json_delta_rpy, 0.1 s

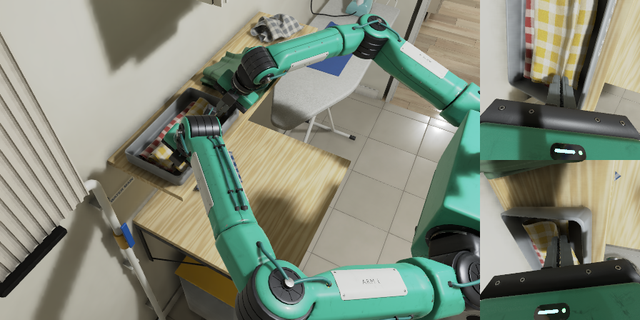R 745 40 351, 51 14 -85, -86 1 -52, 3. L 744 245 351, 51 -14 -85, -86 1 -51, 3. Base. Camera 285 716 1110, 32 -55 -77, -87 -50 -1

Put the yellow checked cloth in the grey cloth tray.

{"right": {"position": {"x": -1.2, "y": 0.0, "z": 0.6}, "grip": 0.06}, "left": {"position": {"x": -1.2, "y": 0.0, "z": 0.4}, "grip": 0.05}}
